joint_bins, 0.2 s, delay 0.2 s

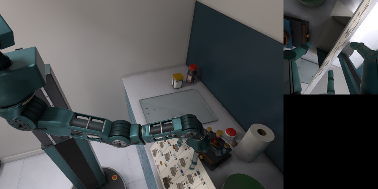R joints -62 64 48 11 -77 163, 364 562 255, -1 -7 -100, -17 -98 7, 117, tips 0 -67 152, 57 33 153, -58 33 153. Torso joints 810. Base. Camera 623 217 991, -67 29 -68, 43 90 -4

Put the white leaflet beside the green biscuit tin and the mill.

128 122 163 128 100 133 203 128 128 128 128 128 128 128 128 128 128 128 128 128
